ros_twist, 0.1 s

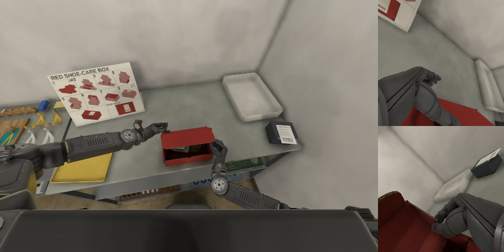R 427 -111 130, 84 53 -5, 53 -85 -2, 7, tips 14 27 105, 17 46 107, 6 48 104, -10 44 101, -22 46 91. L 508 112 125, 16 -96 -23, -80 -26 54, 81, tips 14 11 103, 18 -88 105, 3 -90 105, -10 -90 102, -23 -87 86. Base. Head 0 56. Camera 124 1 713, 56 0 -83, 0 -100 0

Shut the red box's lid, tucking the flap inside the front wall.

right_twist: {linear: {x: -0.116, y: -0.077, z: 0.042}, angular: {x: -0.05, y: 0.14, z: 0.69}}
right_gripper: {position: 0.033}
right_thumb: {thumb_x: -0.001, thumb_y: -0.053, thumb_z: -0.005}
right_index: {index_x: 0.004, index_y: 0.031, index_z: 0.004}
right_middle: {middle_x: -0.003, middle_y: 0.043, middle_z: -0.004}
right_ring: {ring_x: 0.000, ring_y: 0.050, ring_z: 0.001}
right_little: {little_x: -0.001, little_y: 0.054, little_z: 0.005}
left_twist: {linear: {x: -0.009, y: 0.003, z: -0.006}, angular: {x: -0.01, y: 0.01, z: 0.05}}
left_gripper: {position: 0.081}
left_thumb: {thumb_x: 0.000, thumb_y: 0.000, thumb_z: 0.000}
left_index: {index_x: 0.000, index_y: 0.000, index_z: 0.000}
left_middle: {middle_x: 0.000, middle_y: 0.000, middle_z: 0.000}
left_ring: {ring_x: 0.000, ring_y: 0.000, ring_z: 0.000}
left_little: {little_x: 0.000, little_y: 0.000, little_z: 0.000}
cmd_vel: {linear: {x: 0.000, y: 0.000}, angular: {z: 0.00}}
head: {pan: 0.00, tilt: 0.00}
